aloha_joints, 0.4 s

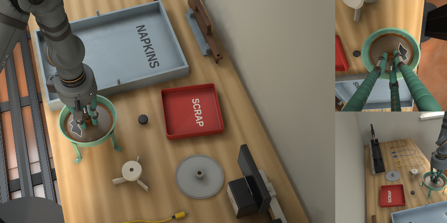R joints 44 -84 49 129 1 2 -89, 389 72 98, 0 0 -100, -81 -59 0, 22. Torso joints 868. Camera 452 -657 1187, 12 53 -84, 96 -28 -4
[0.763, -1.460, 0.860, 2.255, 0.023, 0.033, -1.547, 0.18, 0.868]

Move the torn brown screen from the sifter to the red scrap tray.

[0.820, -1.519, 0.659, 2.255, -0.065, 0.264, -1.572, 0.12, 0.866]
